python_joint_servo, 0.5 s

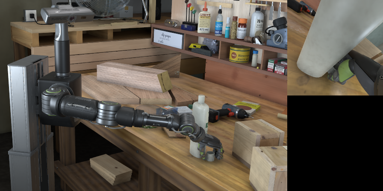R joints 89 19 79 33 -57 -42 -25, 713 -69 22, 7 18 -98, 87 47 15, 36, tips 16 23 113, 24 76 114, 6 76 114, -11 75 111, -28 78 98. Torso joints 715. Camera 701 -1643 731, -17 94 -29, 98 18 3
arm.servo_j([1.557, 0.326, 1.379, 0.573, -0.994, -0.737, -0.430])
arm.gripper.move(0.036)
arm.move_thumb(0.016, 0.023, 0.113)
arm.move_index(0.024, 0.076, 0.114)
arm.move_middle(0.006, 0.076, 0.114)
arm.move_ring(-0.011, 0.075, 0.111)
arm.move_little(-0.028, 0.078, 0.098)
torso.move(0.715)

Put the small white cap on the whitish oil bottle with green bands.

arm.servo_j([1.557, 0.326, 1.379, 0.572, -0.994, -0.737, -0.431])
arm.gripper.move(0.030)
arm.move_thumb(0.016, 0.025, 0.113)
arm.move_middle(0.006, 0.073, 0.114)
arm.move_ring(-0.011, 0.066, 0.111)
arm.move_little(-0.028, 0.068, 0.099)
